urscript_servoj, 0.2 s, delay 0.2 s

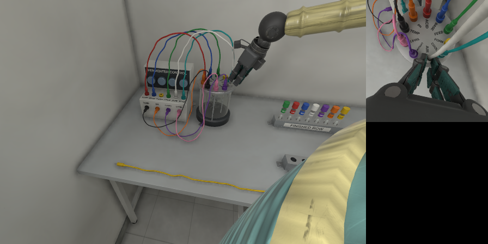R joints 126 57 50 115 -86 -53 26, 740 -270 241, 35 19 -92, 47 -88 -1, 12. Torso joints 662. Base. Camera 134 133 602, 73 -20 -66, -27 -96 -1
servoj([2.2021, 0.9976, 0.8717, 2.0088, -1.5017, -0.9298, 0.4507])
rq_move(227)
set_torso([0.662])
set_base([0.000, 0.000, 0.0000])

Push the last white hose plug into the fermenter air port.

servoj([2.1894, 0.9883, 0.8664, 2.0020, -1.5017, -0.9388, 0.4487])
rq_move(240)
set_base([0.000, 0.000, -0.0003])
